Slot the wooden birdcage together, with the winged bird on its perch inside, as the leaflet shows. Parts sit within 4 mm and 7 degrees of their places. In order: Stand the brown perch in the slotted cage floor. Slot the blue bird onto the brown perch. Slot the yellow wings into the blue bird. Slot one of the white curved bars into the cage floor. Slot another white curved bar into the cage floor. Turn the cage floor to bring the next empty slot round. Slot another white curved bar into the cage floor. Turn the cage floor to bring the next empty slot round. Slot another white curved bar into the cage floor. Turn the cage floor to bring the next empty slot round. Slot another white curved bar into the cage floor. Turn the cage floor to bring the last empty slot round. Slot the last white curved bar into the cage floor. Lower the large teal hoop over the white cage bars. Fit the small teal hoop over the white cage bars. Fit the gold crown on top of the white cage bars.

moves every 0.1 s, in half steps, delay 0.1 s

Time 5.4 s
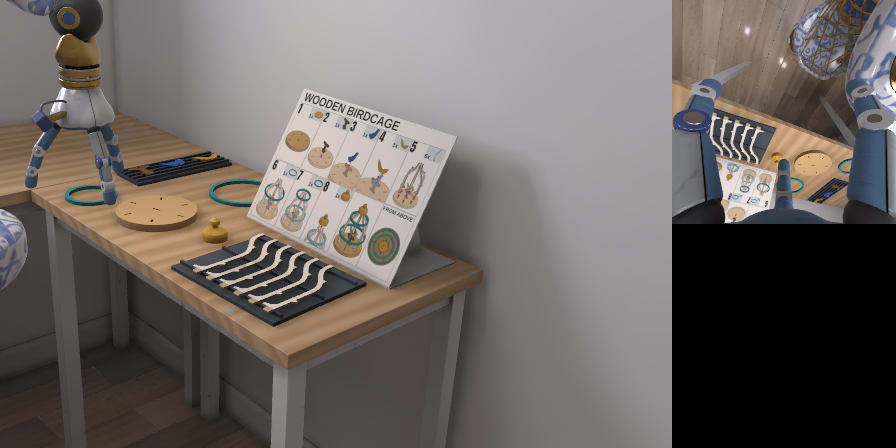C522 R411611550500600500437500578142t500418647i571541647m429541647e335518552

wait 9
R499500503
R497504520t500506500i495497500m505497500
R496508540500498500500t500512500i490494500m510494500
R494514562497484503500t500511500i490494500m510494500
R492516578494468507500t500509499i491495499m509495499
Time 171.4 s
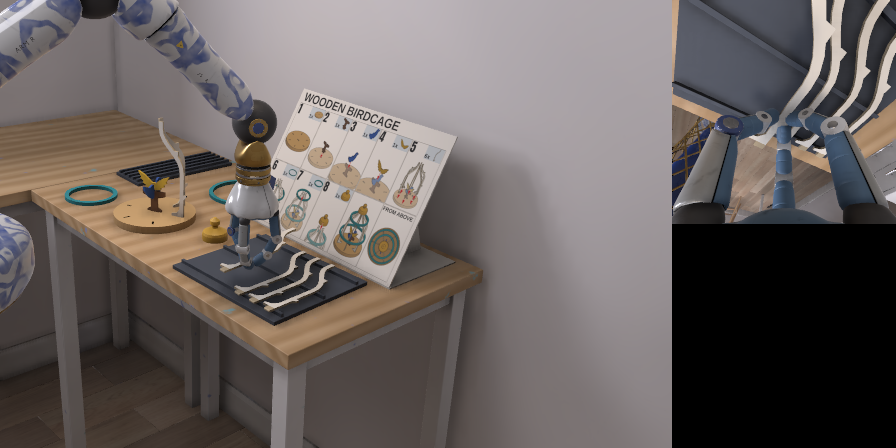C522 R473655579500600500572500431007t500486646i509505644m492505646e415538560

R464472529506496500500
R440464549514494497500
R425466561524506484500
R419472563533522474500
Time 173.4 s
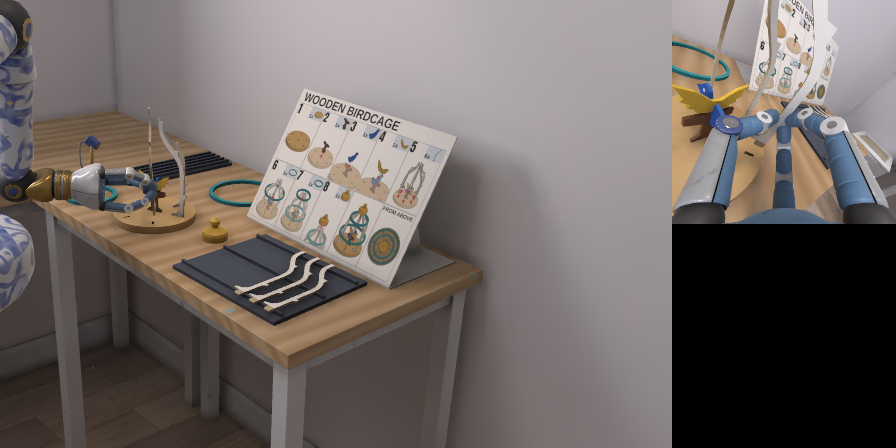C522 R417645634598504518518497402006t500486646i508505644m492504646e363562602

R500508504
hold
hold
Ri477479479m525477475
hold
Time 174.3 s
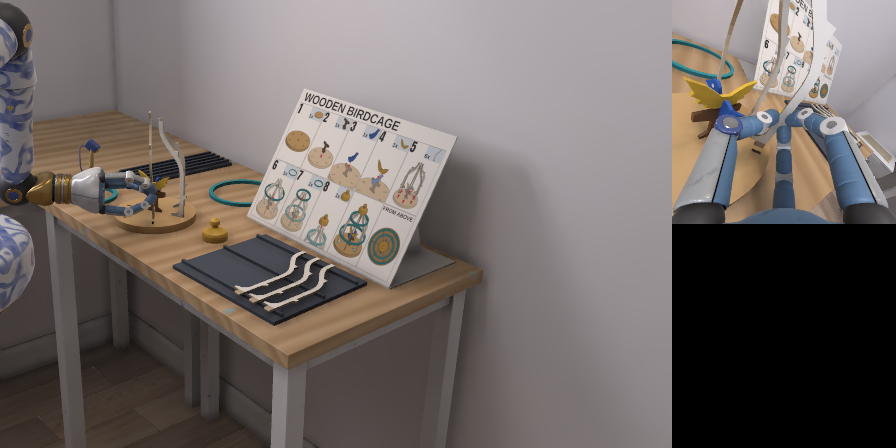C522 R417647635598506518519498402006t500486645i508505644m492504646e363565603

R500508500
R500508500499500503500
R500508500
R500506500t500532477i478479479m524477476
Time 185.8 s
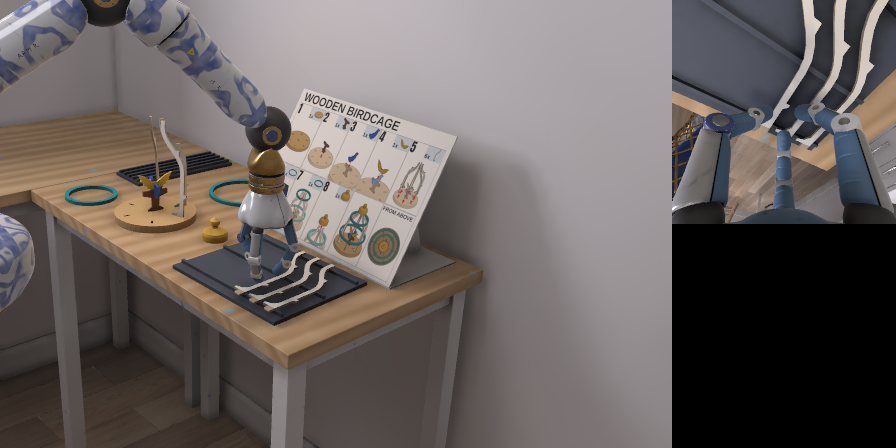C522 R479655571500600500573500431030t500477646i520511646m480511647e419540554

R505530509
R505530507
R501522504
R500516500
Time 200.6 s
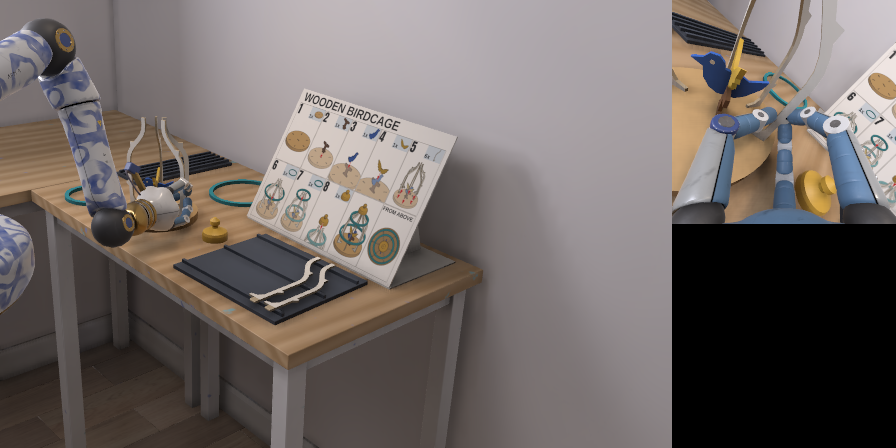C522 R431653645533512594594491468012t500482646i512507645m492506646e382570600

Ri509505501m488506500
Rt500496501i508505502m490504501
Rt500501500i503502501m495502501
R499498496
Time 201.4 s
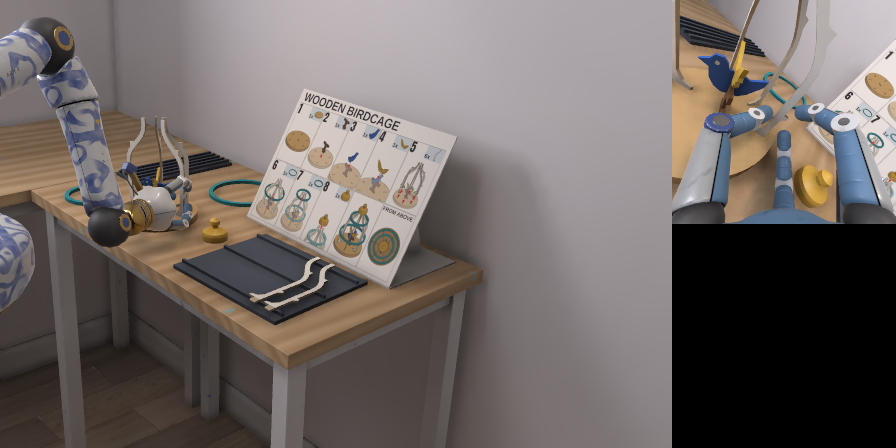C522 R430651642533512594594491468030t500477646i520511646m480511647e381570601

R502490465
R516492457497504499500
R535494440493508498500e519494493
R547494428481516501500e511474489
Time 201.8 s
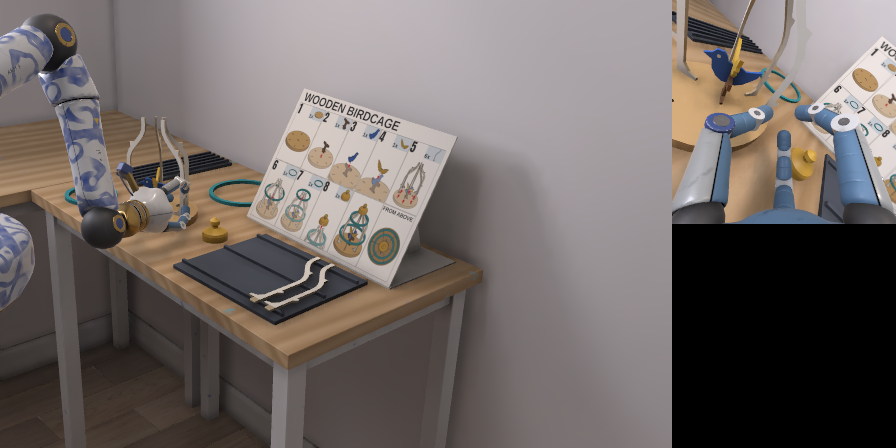C522 R432649633535513593594490466030t500477646i520511646m480511647e383568600

R554494428464526505500e488436485
R548492434448528509500e465402477
R542494443437526516500e451388467
R541494450433524515500
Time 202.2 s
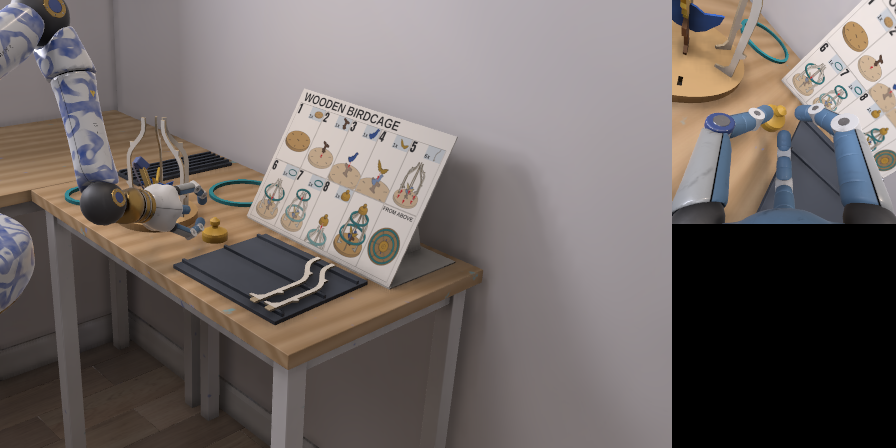C522 R442649618548540578588483455030t500477646i520511646m480511647e381557597

R538494455429520510500
R535496458426516503500
R534496461423512495500
R531496464424508486500
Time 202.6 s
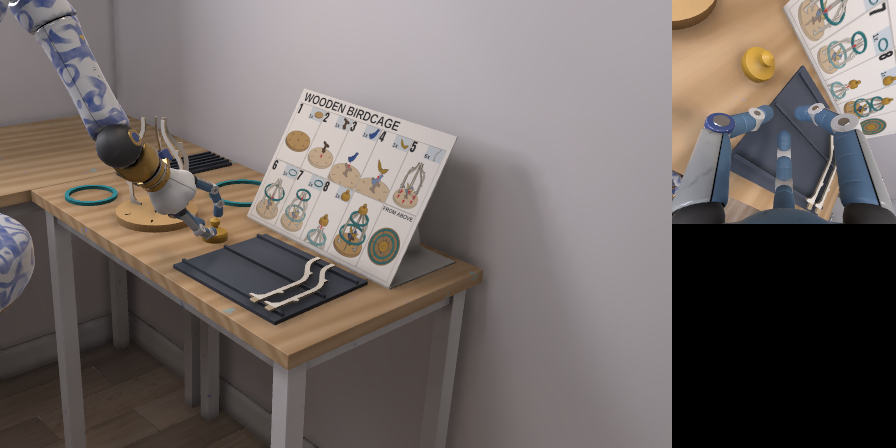C522 R451649607553573542583465457030t500477646i520511646m480512647e372538589

R530496467426504479500
R524498474446506482500
R520498479477510490500
R515498483511516500500
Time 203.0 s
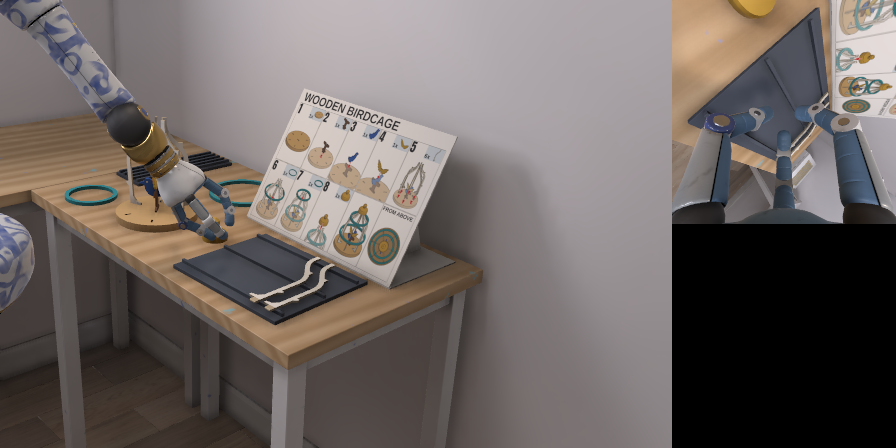C522 R457649600563578506576441474030t500477646i520511646m480512647e363539591

R512498487540524510500e538480481
R510500488550526517500
R510500488539524524500
R511500489513516527500
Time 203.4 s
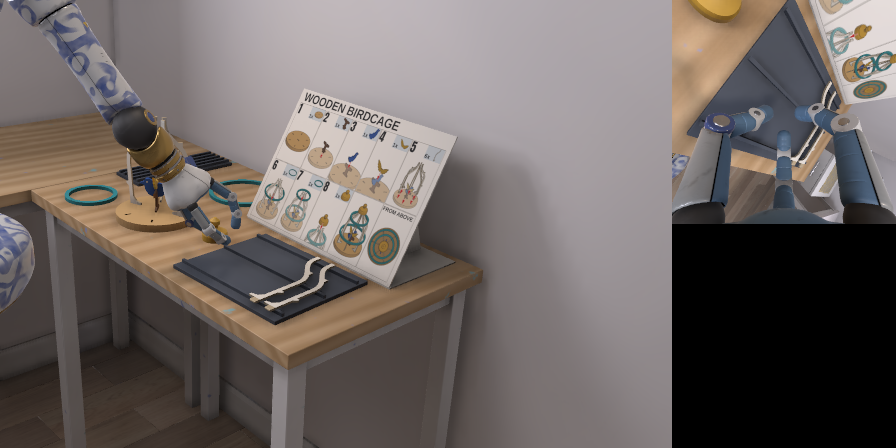C522 R459649597558580517574457448030t500477646i520511646m480511647e370536588

R513498491482508531500
R518492491463500531500
R540486472462502534500e629494390
R559492443467510543500
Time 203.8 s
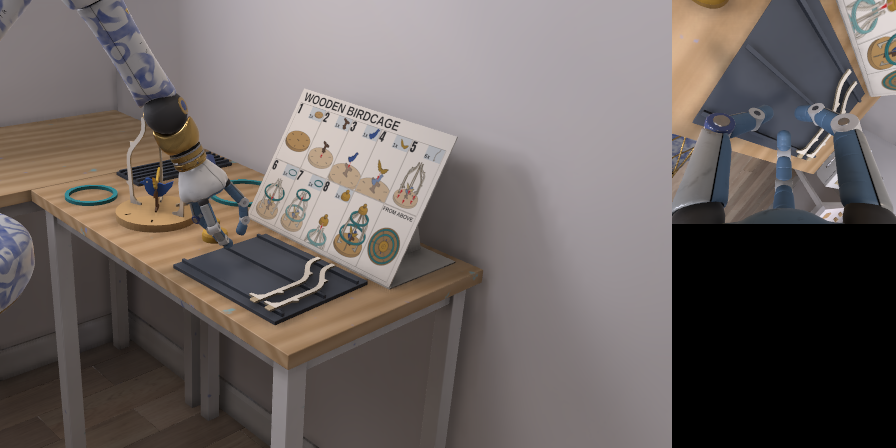C522 R462649594541591501578466448030t500477646i520511646m480512647e393527569

R564502428488514552500
R569504422511518551500
R571508417520524540500
R569514418518526523500
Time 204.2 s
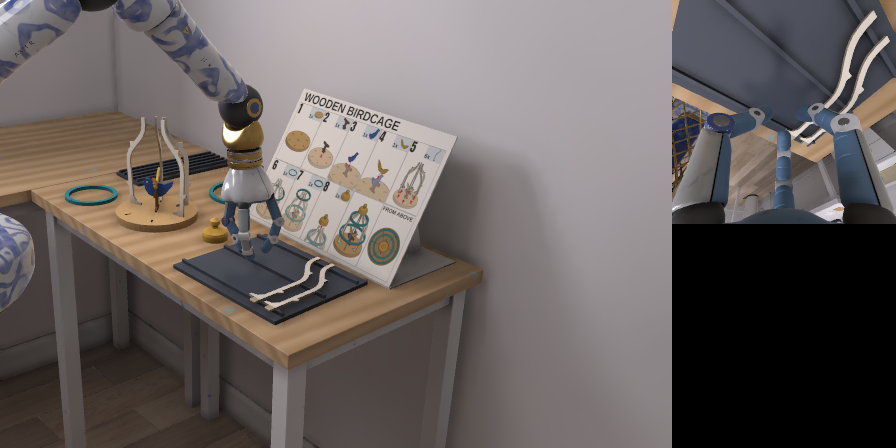C522 R475650578507600494580491440030t500477646i520511646m480512647e417534548

R556520433510520509500
R540522453
R522518474
R512514487500502500500
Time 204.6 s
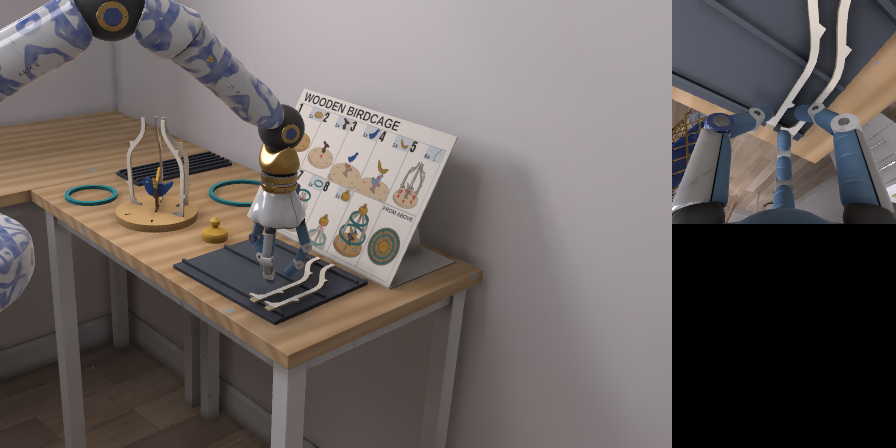C522 R485654566500600500573500431030t500477646i520511646m480512647e427541537

R504508494
hold
hold
hold
hold
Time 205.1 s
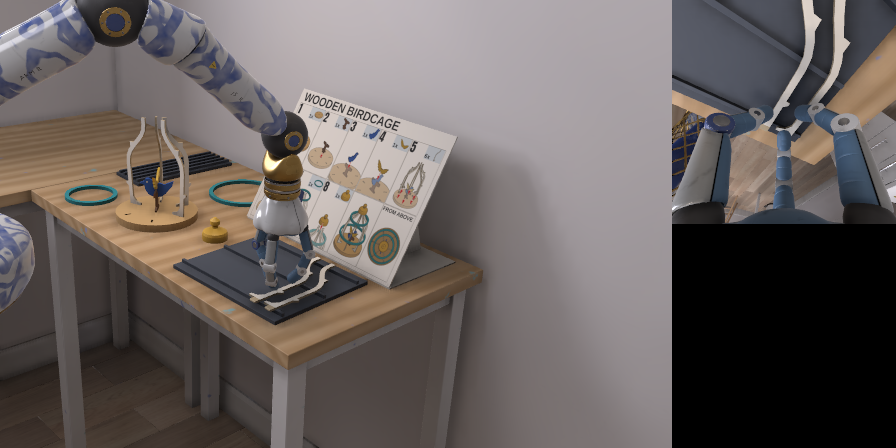C522 R486655565500600500572500431030t500477646i520511646m480512647e428543536

R502510506
R504522509
R504530511
R504532509
R502526506
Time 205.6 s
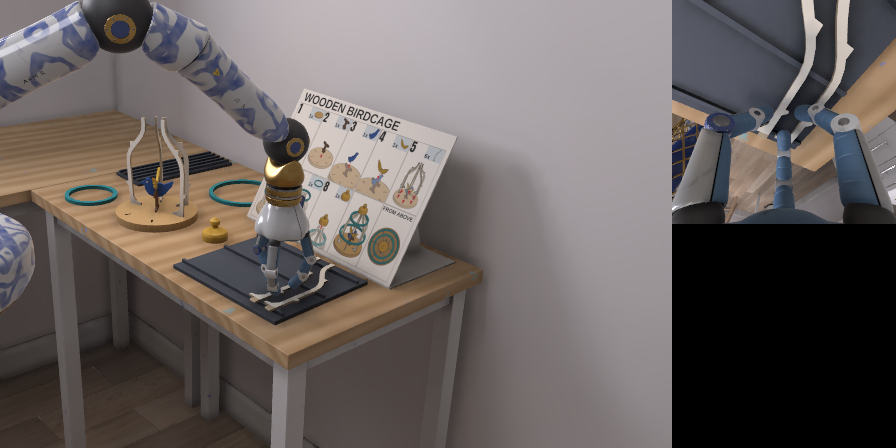C522 R487659566499600500572500431030t500477646i520511646m480512647e429546537

R501516502
hold
R500502500
hold
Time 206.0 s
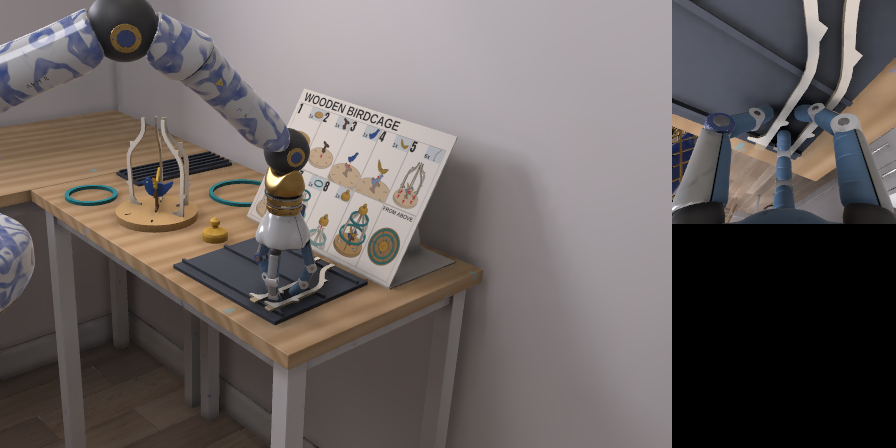C522 R487663567500600500572500431029t500477646i520511646m480511646e431549538

hold
Rt500505500i496498500m504498500
hold
Rt500505500
Rt500505500i496498500m505498500
Rt500505500i496498500m505497500
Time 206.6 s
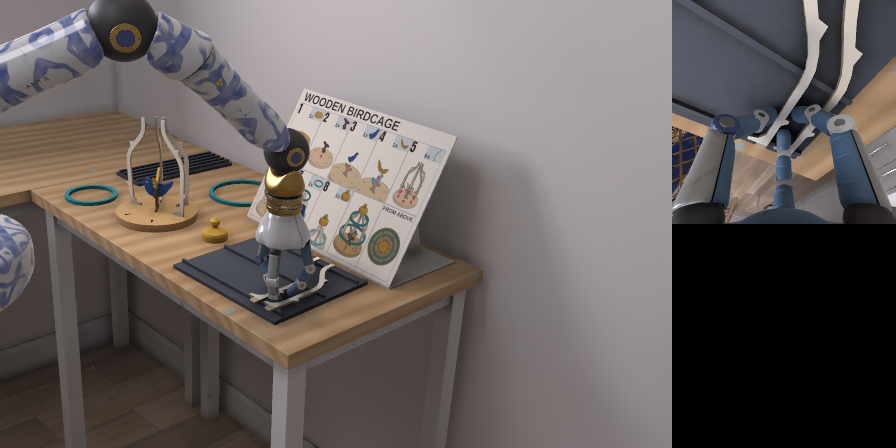C522 R487663567500600500572500431022t500483647i516509646m481511647e431549538

Rt500505500i496498500
R499504503t500505500i496497500m506497499
Rt500499500i500499500m507497499
Rt500499499i501500500m507496499
hold
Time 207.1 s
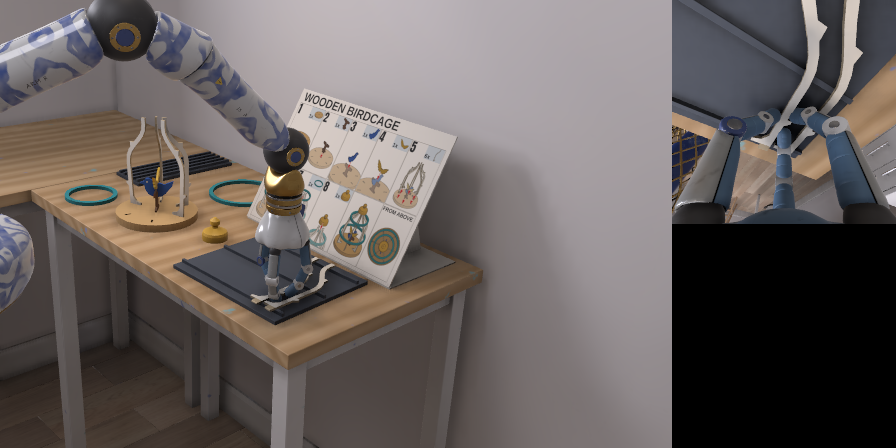C522 R487663566500600499572500431017t500486647i513508647m483510648e430549538

Rm507495499
Rm508495499
Rm508495498
Rm509494498
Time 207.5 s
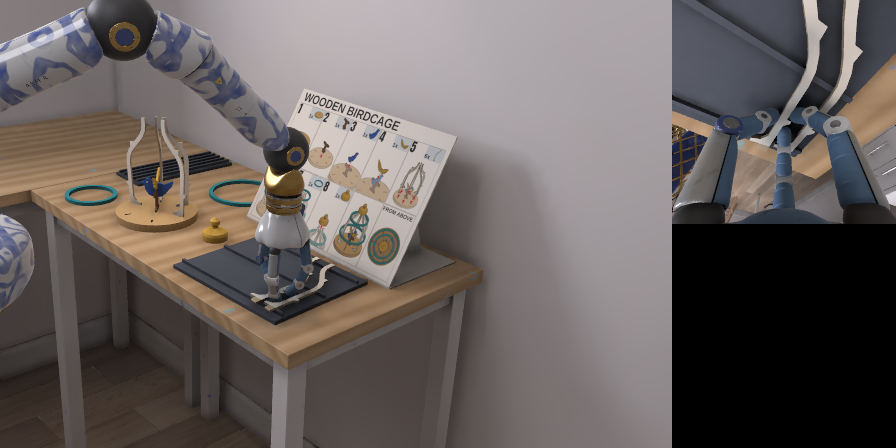C522 R487662566500600499572500431017t500485647i514509647m484509649e430548538

Rm510494497
hold
Rm511494497
Rt500504499i495496498m508495496
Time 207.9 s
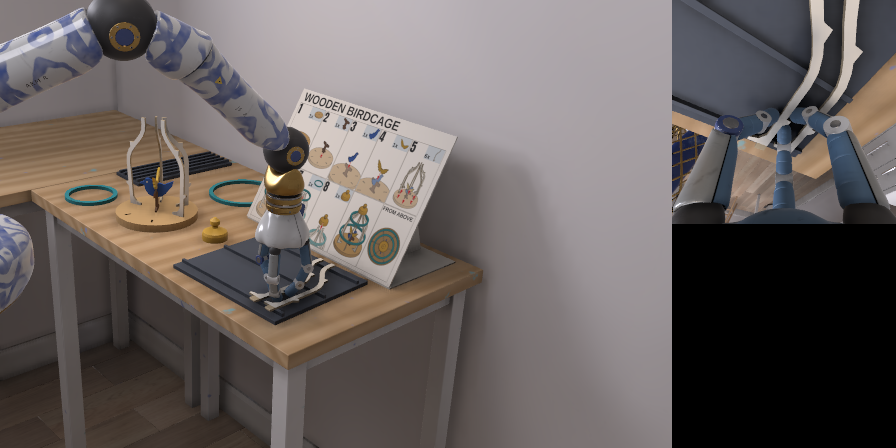C522 R487662566500600499572500431015t500485647i514509647m487507649e430548539

Rt500510495i487492493m516491490
Rt500516492i481488488m519488486
Rt500517491m518487487
hold
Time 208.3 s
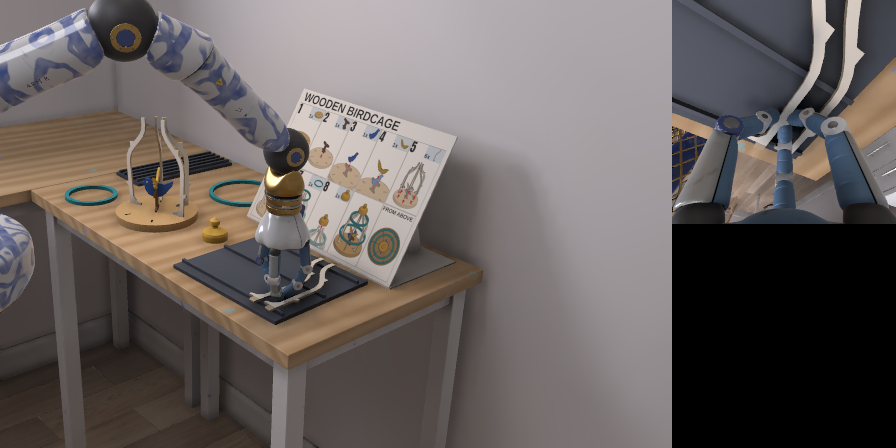C522 R487663567500600500572500431007t500486646i510506645m493506646e430549539

Rm516487488
Ri485489490
hold
R500498500
R500492500i486489490m515486489
R500482500
R500474500e494486490
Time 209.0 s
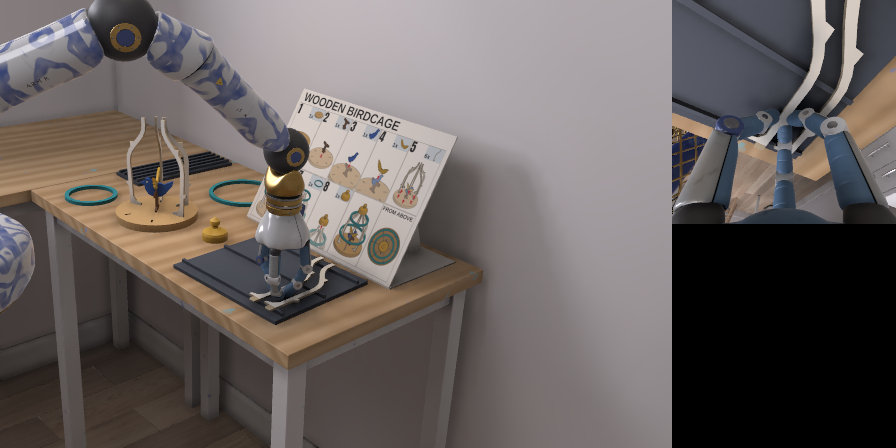C522 R487663567500600500572500431007t500486646i510506645m492506646e430548538

R500472500
R500470500
R500476500i487488490m514485489
R500488500
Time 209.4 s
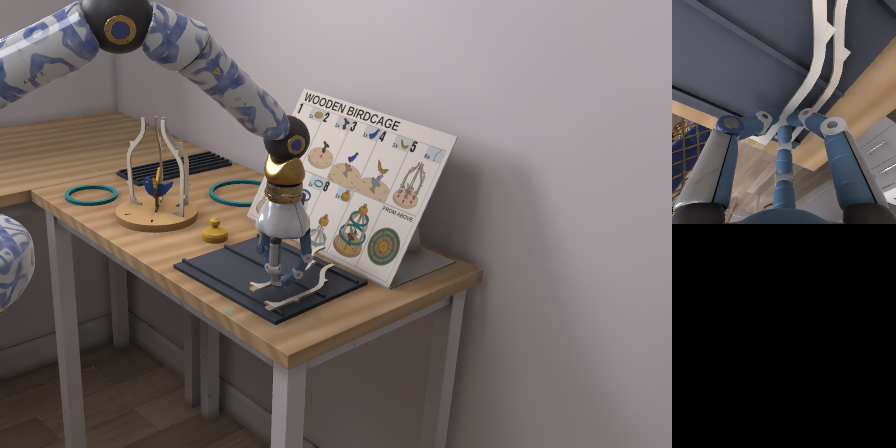C522 R487657567500600500572500431007t500486646i509506645m492505646e429545537

hold
hold
R496492506t500521487i484486487m518483485
R486484514500498500500t500530479i474480476m528478473
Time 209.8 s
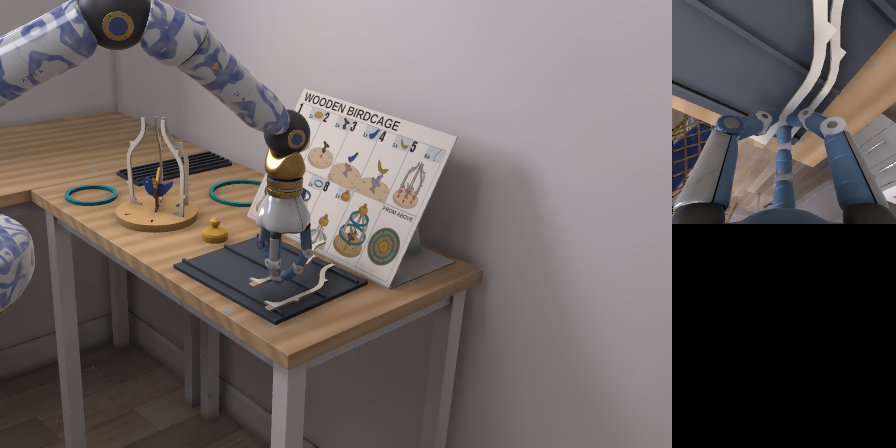C522 R487655567500600500572500431007t500486646i509506645m492505646e428544537

R462476536504492499500t500531477i472480474m530477471
R440474555509490495500t500531477
R423478568518500486500t500530478i473480475
R413486574530512478500
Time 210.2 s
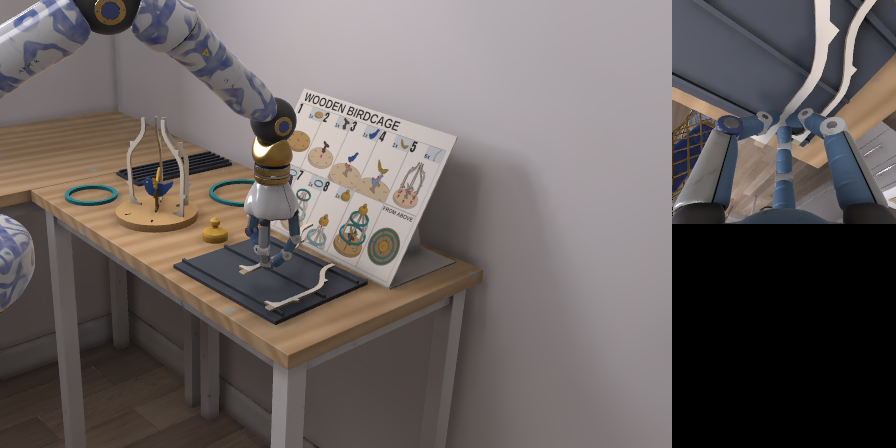C522 R480651574502600503575501434006t500487646i508505644m492505646e424538538

R414492567539524474500
R421494556547532478500
R433498543553538488500
R443500535554540496500i474480476m529476472
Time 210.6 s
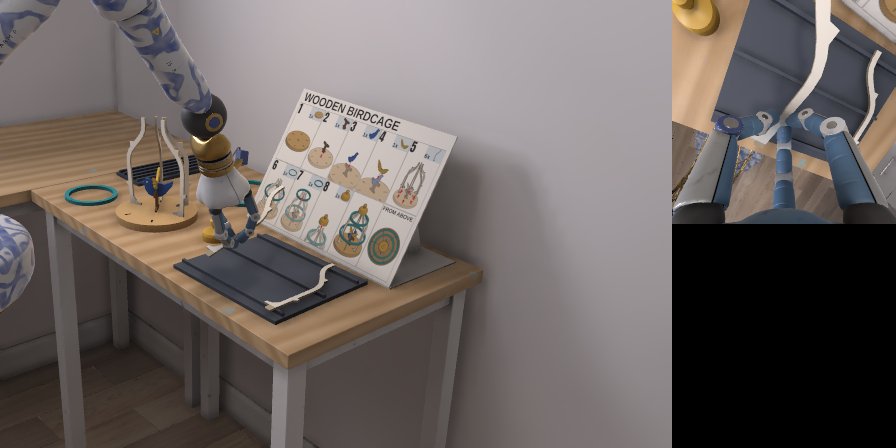C522 R465649588519595523567505426006t500486645i508505644m492505646e412525539

R429502543544536487500
R407502553529530470500e470494582
R393504556513524456500
R398504548503520447500
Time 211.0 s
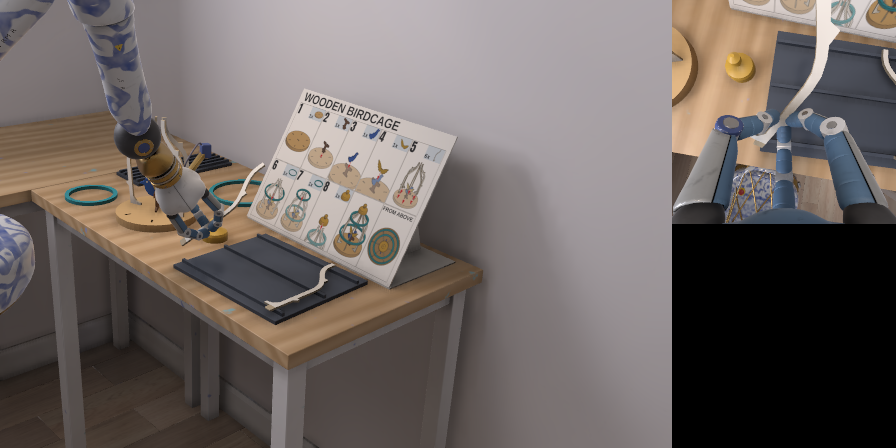C522 R448648599541578547546526415006t500486645i508505644m492505646e410524540

R408506540494516440500t500531478i475479477m528476472
R416504539483512434500
R424504542478512431500
R432502546480516431500
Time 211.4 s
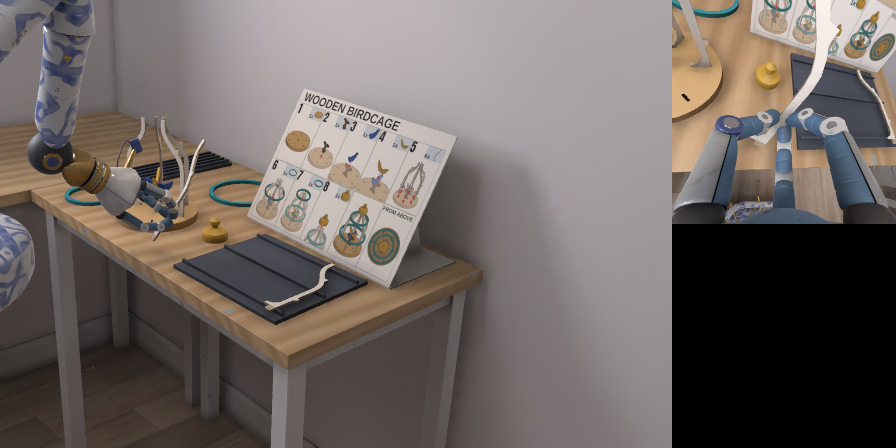C522 R429648608574555538543504410006t500486646i508505644m492505646e398534574

R441498559488524436500
R449492573501532442500t500531477i476479477m527476473
R463490583521536460500e417590558
R479490583536532476500e426564537
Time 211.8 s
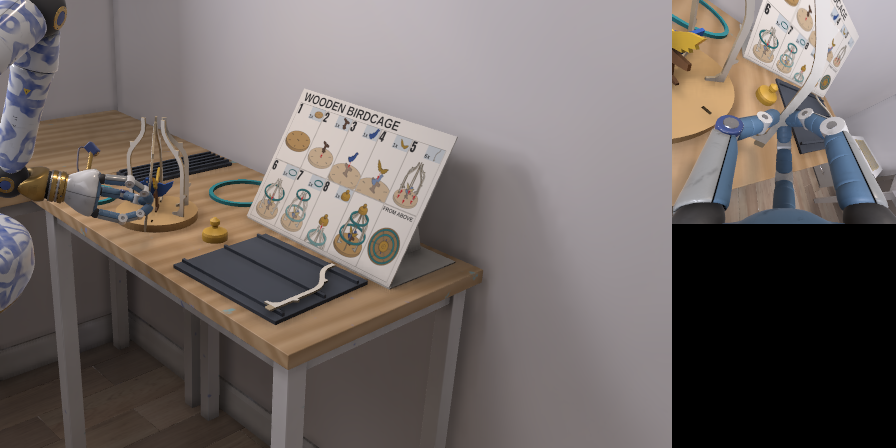C522 R417645620596517521524480405006t500486645i508505644m492505646e378556597

R491498572530518488500e442542522
R500510551e468528512
R503514531503500501500
R502512516i477479478m526475473
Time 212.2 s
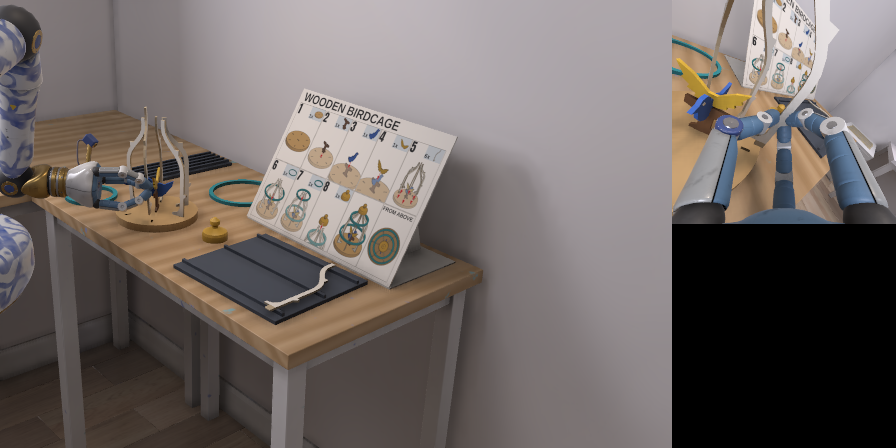C522 R415645635600503507508496400006t500486645i508505644m492505646e366567603

R500508506
hold
R502500499500498500500
hold
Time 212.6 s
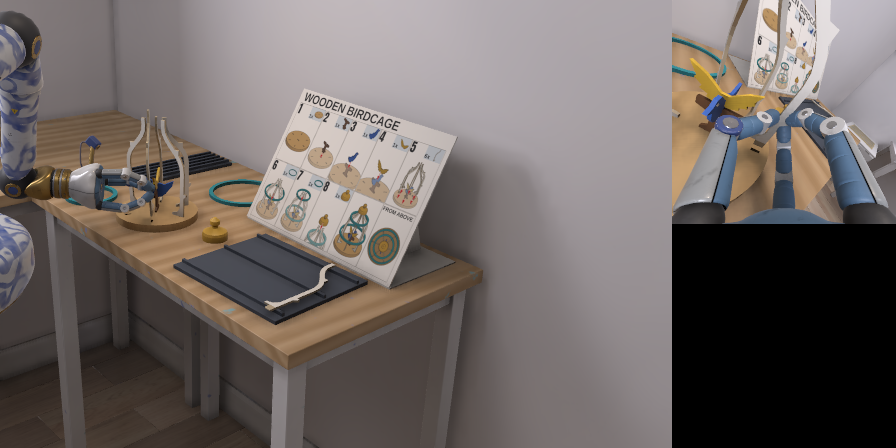C522 R415646637600504508508496400006t500486645i508505644m492504646e366569603

R500500500i477479479m525475474
R500500500
hold
hold
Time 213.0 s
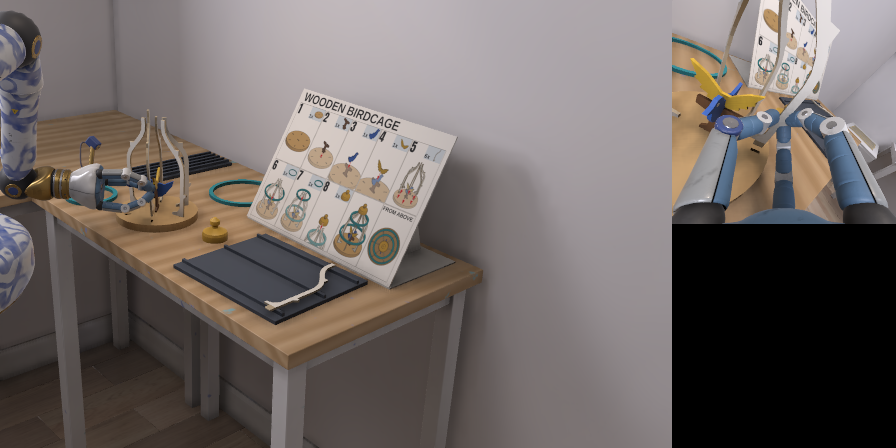C522 R415646637600504508508496400006t500486645i508505644m492504646e366569603

R502504499498502505500t500532476i479479480m525475475
R503510501497504508500
R503510501498504507500
R502510499
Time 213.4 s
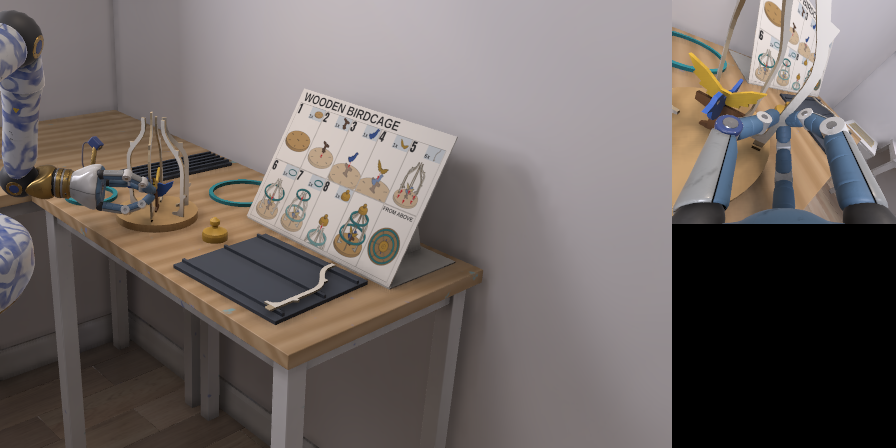C522 R415648637600507506507495400006t500486645i508505644m492504646e367568603

R502508499
R502508499498500501500
R500508500
R500506500
